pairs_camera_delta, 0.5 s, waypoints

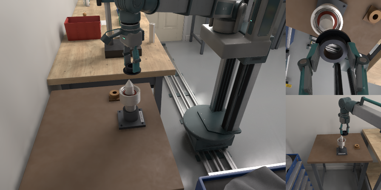R -41 -111 799, 0 81 59, -56 -48 67, 48. Camera 628, 0 -81 -59

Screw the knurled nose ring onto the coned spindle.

position x=-10 y=+24 z=-15 rotation rx=+0.0 ry=-0.5 rz=-0.2 grip=-6
